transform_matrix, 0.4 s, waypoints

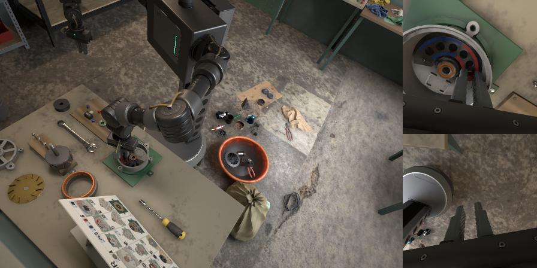R 416 -323 122, 0 0 -100, 60 -80 0, 18. L 486 279 39, 1 0 -100, 63 -78 0, 11. Base. Camera 647 783 973, -45 -37 -81, -80 58 18
right matrix: 0.803 0.596 0.003 0.416 0.596 -0.803 0.000 -0.323 0.002 0.002 -1.000 0.122; gripper: 0.018
left matrix: 0.779 0.627 0.006 0.486 0.627 -0.779 -0.001 0.279 0.004 0.004 -1.000 0.039; gripper: 0.011
base: 0.000 0.000 0.000

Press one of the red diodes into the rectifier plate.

right matrix: 0.803 0.596 0.000 0.418 0.596 -0.803 -0.001 -0.322 0.000 0.001 -1.000 0.122
left matrix: 0.779 0.626 -0.002 0.486 0.626 -0.779 -0.004 0.279 -0.004 0.002 -1.000 0.035; gripper: 0.000
